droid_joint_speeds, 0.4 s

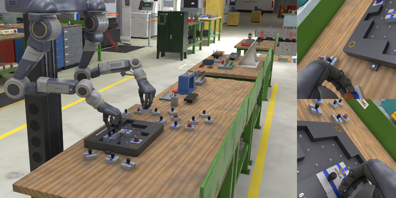R joints -9 -26 -10 113 4 -47 -15, 324 -73 56, 6 2 -100, 87 48 7, 11, tips 15 33 124, 24 58 125, 6 60 125, -10 43 56, -22 42 51. L joints -11 -15 36 111 40 -78 -57, 348 253 83, 0 -1 -100, -84 54 -1, 11, tips 15 -32 124, 24 -58 125, 6 -59 125, -10 -41 58, -21 -40 53. Torso joints 751. Base. Camera 1036 -1453 640, -35 90 -27, 93 37 2

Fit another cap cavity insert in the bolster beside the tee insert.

[0.04, -0.19, 0.15, 0.40, 0.05, -0.23, -0.03, 0.78, 0.000, -0.012, 0.000, 0.000, 0.015, 0.000, 0.000, 0.013, 0.000, 0.000, -0.006, 0.016, 0.000, -0.004, 0.014, -0.29, -0.03, -0.48, 0.22, -0.09, 0.00, 0.26, 1.00, 0.000, 0.000, 0.000, -0.001, 0.003, -0.001, 0.000, 0.002, -0.002, 0.001, -0.003, -0.003, -0.002, -0.004, -0.004, 0.000, 0.000, 0.000, 0.000]
